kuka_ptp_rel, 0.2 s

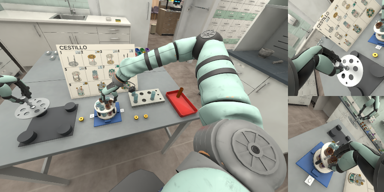R joints 107 71 -108 109 132 -34 -23, 491 -150 95, 0 0 -100, 35 94 0, 20, tips 13 23 104, 20 56 106, 6 56 105. L joints 116 64 -99 100 106 -53 49, 571 119 202, 0 0 -100, -87 50 0, 11, tips 13 -26 104, 20 -49 105, 5 -50 105. Torso joints 223. Base. Camera 141 -52 497, 52 -47 -71, -60 -79 9

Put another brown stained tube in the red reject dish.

R: PTP_REL {A1 0.52, A2 0.42, A3 0.27, A4 0.16, A5 0.49, A6 -0.79, A7 0.30}
R: GRIP(4.9)
L: PTP_REL {A1 0.02, A2 0.03, A3 0.00, A4 0.06, A5 -0.02, A6 0.00, A7 0.04}
L: GRIP(0.0)
